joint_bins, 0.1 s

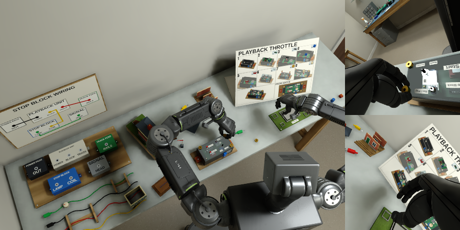R joints 122 70 -124 120 77 -50 35, 500 -257 1002, 0 0 -100, 94 34 0, 24, tips 12 21 104, 20 58 106, 5 58 105, -8 34 56, -18 33 50. L joints 92 27 -103 91 127 -64 -73, 448 12 928, 0 1 -100, 57 82 1, 8, tips 12 -29 105, 20 -49 105, 5 -50 104, -8 -36 47, -18 -35 43. Torso joints 703. Base. Camera -136 378 2256, 48 -10 -87, -17 -99 2

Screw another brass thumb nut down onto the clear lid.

128 128 128 128 128 128 128 78 128 128 128 128 128 128 128 128 128 128 128 128 128 128 128 130 132 127 135 125 137 141 28 128 130 128 127 127 128 128 126 128 128 128 128 128 128 128 128 128 128 128
